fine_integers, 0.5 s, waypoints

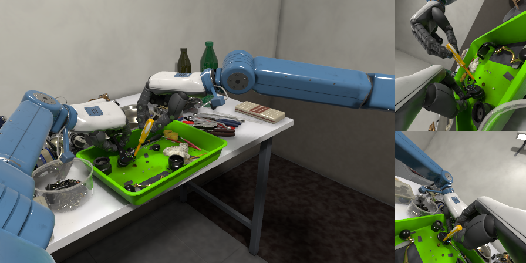R 841 -209 145, 42 26 -87, 73 48 49, 0, tips 21 52 177, 33 80 178, 8 65 173, -14 61 80, -31 59 72. L 958 -167 51, 39 -38 -84, 20 93 -32, 0, tips 24 -53 176, 25 -80 177, 9 -64 89, -14 -61 79, -31 -59 73. Camera 205 203 492, 66 -61 -44, -68 -74 0
84106,-20911,14507,13412,24752,6375,0,2081,5233,17656,3285,8009,17821,831,6479,17291,-1424,6082,7968,-3113,5926,7229,95826,-16668,5112,1683,26541,-5068,0,2446,-5330,17624,2503,-7974,17731,944,-6446,8936,-1431,-6084,7937,-3116,-5940,7261

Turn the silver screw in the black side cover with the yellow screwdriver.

83753,-20897,14226,21661,18994,7936,0,2613,7390,16936,2918,5983,16997,816,6351,17228,-1490,6043,7989,-3051,5925,7230,95785,-16628,4501,1689,26570,-4988,0,2825,-7650,16798,2774,-5435,16639,939,-6453,8935,-1485,-6069,7921,-3056,-5932,7275
